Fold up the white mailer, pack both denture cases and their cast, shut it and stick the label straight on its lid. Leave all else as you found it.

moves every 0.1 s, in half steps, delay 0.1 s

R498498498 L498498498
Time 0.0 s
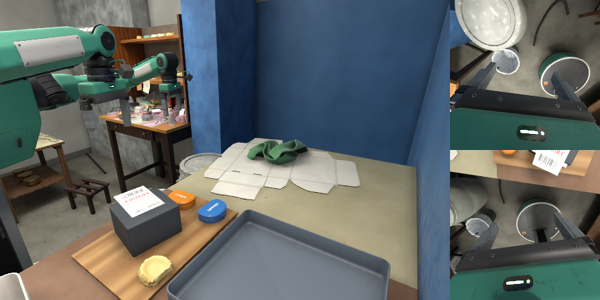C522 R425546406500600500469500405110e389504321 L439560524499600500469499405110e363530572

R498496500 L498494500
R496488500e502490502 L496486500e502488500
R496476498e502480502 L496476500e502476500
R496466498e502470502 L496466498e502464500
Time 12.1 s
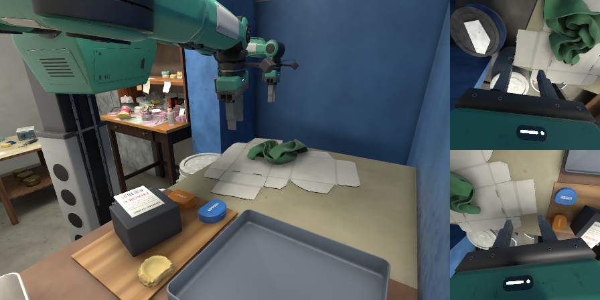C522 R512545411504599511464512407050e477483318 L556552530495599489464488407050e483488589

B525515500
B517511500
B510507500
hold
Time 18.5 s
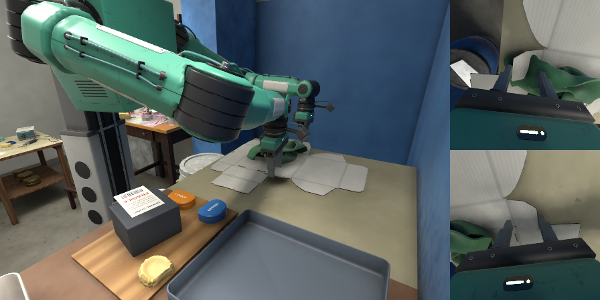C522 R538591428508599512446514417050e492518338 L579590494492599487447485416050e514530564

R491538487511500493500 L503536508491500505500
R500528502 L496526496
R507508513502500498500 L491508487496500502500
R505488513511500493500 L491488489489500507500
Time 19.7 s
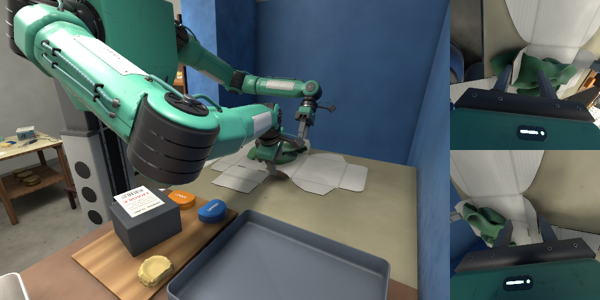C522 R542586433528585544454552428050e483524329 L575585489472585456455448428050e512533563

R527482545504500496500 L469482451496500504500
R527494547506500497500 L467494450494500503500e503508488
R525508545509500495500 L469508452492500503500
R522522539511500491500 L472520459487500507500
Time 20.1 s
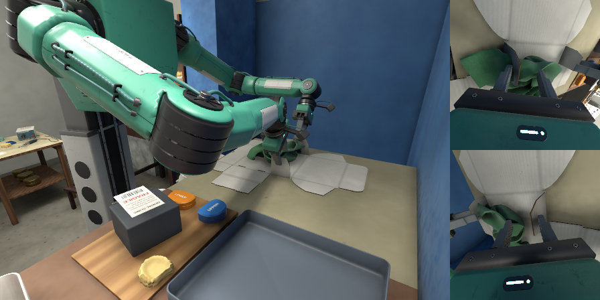C522 R548584443530583547455556430050e488526337 L569582479470583453456444430050e512535562

R519532532515500490500 L475530465485500508500
R512536521515500492500 L482536476487500509500
R507532513513502493500 L490534485489500507500
R502520504507502495500 L493520493491500505500
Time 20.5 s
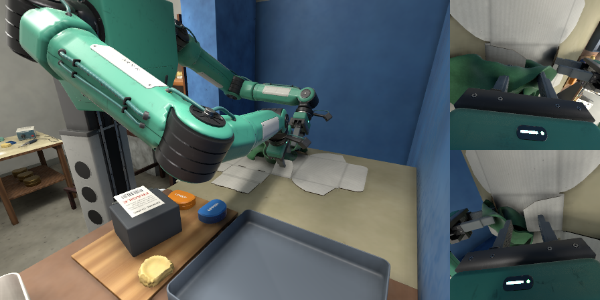C522 R552590449535576555459565436050e485534340 L565589473465576445460435436050e510541559

R498506500 L496506498
hold
hold
hold
R496498498 L496500498502500500500
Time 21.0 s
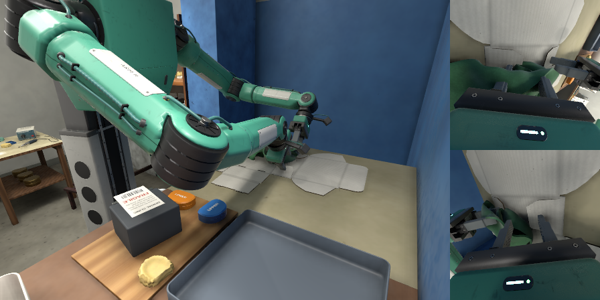C522 R552592449537574556460567437050e485534340 L565590472465574443460433437049e510541559

R493470491493500505500 L501472506506500497500
R486440480487500509500e526446487 L508440515513500491500
R477420467481498512500 L517418530520500486500
R464422460474498515500 L518422544526500485500
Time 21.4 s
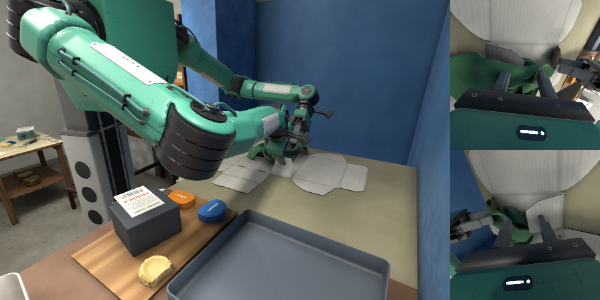C522 R549580445531582548455557431050e488525337 L568578477470583452456444430050e512535562

R435448469474500515500 L497448568526500487500
R407478484478500514500 L471478585522500486500
R394498497478500514500 L454496592519500488500
R393504503478500514500 L448504591519502488500
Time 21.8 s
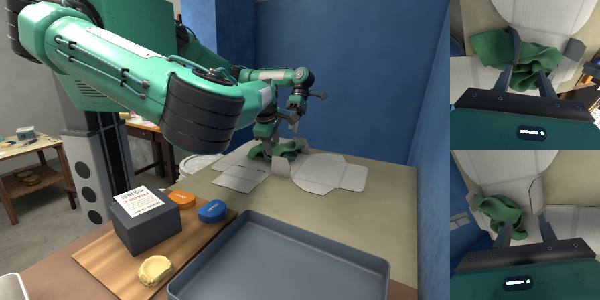C522 R533575442523591535451542424050e491517335 L563574493478591465452459423050e506525575

R396514509478500514500 L443512583519502488500
R400520516480500514500 L438520578519500488500
R399524520480498514500 L434524574519500490500
R401526522481500512500 L434524574519500490500
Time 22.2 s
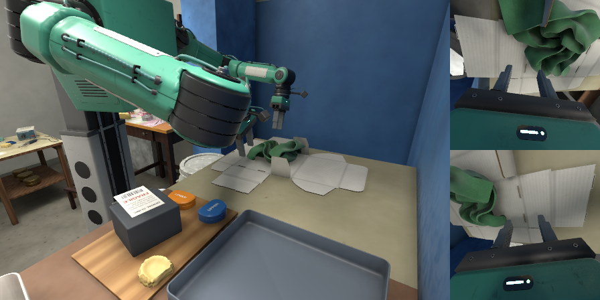C522 R512579446513597522447525419050e494519342 L551578510487597479448475418050e494512588

R401530524481500512500 L434528572517500490500
R409536523483500510500 L437534566515500490500
R438556520 L451556545
R466574515 L468572521504500498500
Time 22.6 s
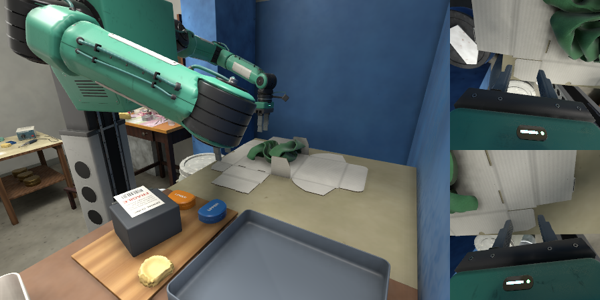C522 R494588452507599511446513417050e496525353 L539587524494599489447487416050e486498595

R487560505500500502500 L485560505
R496536500 L494536497
R496522500 L496520500
R496516500 L496516500
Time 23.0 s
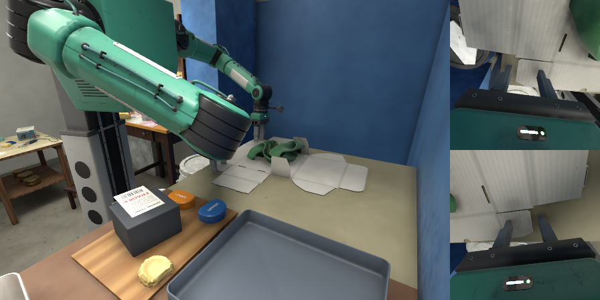C522 R493598452506599510446512417050e494530355 L537597525494599490447488416049e486503594

R498508500
hold
hold
R501504510 L490504495
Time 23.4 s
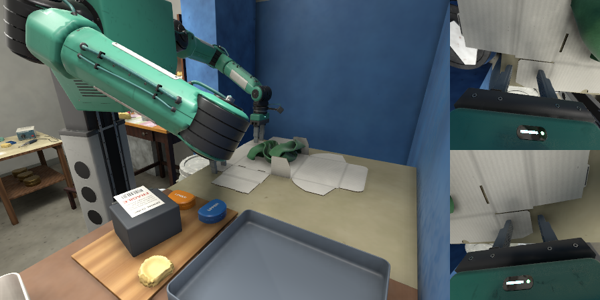C522 R493598452506599509446511417050e494530355 L537597525494599491447489416049e486503594

R502502520502502498500 L485500490498498502500
R505500525 L483500486
R504500521 L485500486
R503500510 L489500489
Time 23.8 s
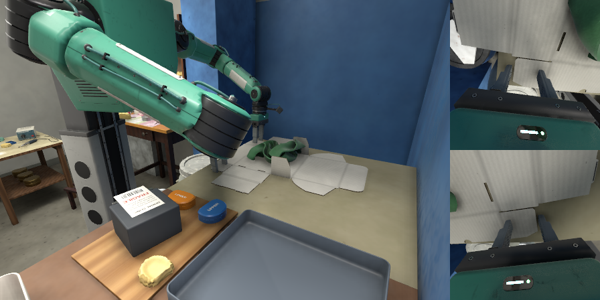C522 R494598456506599509445511417051e495530359 L535597523494599491448489416050e486503594

L493498491
R500494502 L493494493
R502488504 L493486493
R504476504 L493476491
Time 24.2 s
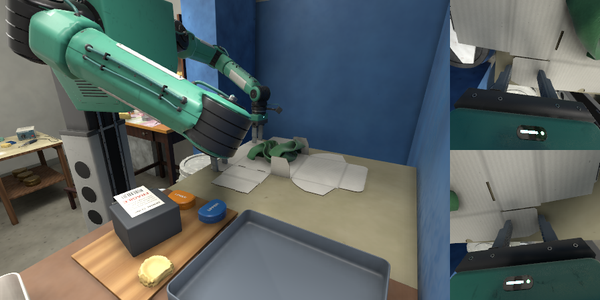C522 R494597456506599509445511417051e496530359 L535595523494599491448489415051e486503594

R503468506 L491468487
R507464511 L490464485
R507466513 L490466485
R498484500506500497500 L498486498491500505500
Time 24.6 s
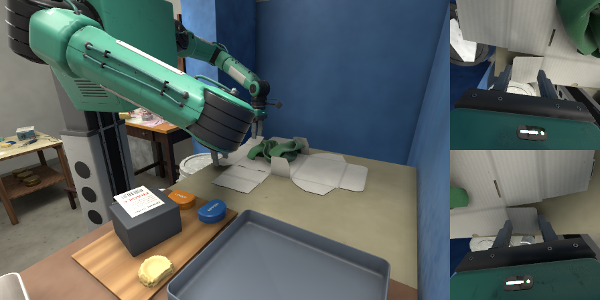C522 R495591457506599509445511417051e497527360 L534589522494599491448489415050e486499595

R488508483513500493500 L508510515487500507500
R486530478513500493500 L510530517489500507500
R491538487509500493500 L503538508491500505500
R500528504 L494528495
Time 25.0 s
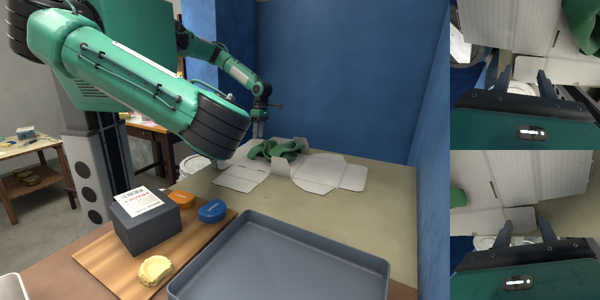C522 R493596454511598516446520418050e493530353 L536595524489598483449480417050e485500595

R507508513504500496500 L489508487496500502500
R505488511513500493500 L491488489489500507500
R502476504524500486500 L493474493478500514500
R503462506528500483500 L491464489472500517500
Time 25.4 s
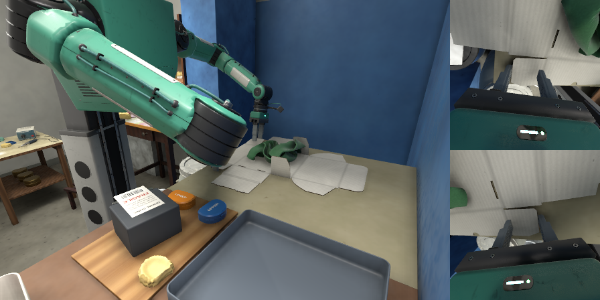C522 R494594456518595527448532421051e492532350 L535593523483595472450467420050e485499595

R505460511528502481500 L490460485472500517500
R508464517526502483500 L488464483474500515500
R512470521522500486500 L486470478479500512500
R517472526515500492500 L483472472485500508500
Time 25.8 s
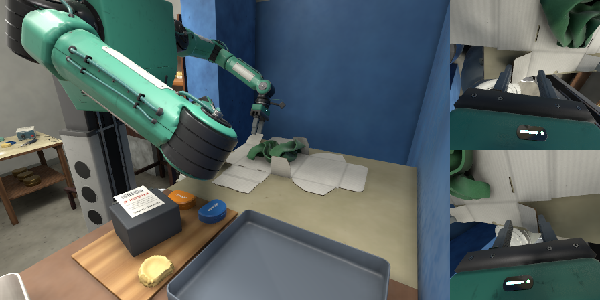C522 R496588459527587541452549427050e488534344 L533587519474587458454451426050e484496596

R521474532509500495500 L478474463491500505500
R524478541504500496500 L472476457
R527482547504500496500 L469480451496500502500
R529494549506500497500 L467492448494500503500
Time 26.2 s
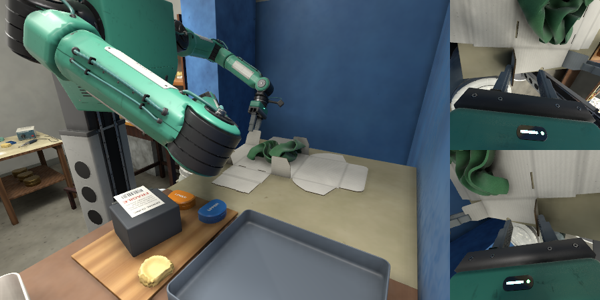C522 R502583468530584545453554430050e491533350 L527582511472584454456446428050e484496596

R527508545509500495500 L469508451491500505500
R522522537513500491500 L472522457487500507500
R519530530515500490500 L477530465485500508500e509538489
R512534521515500492500 L484536476487500509500
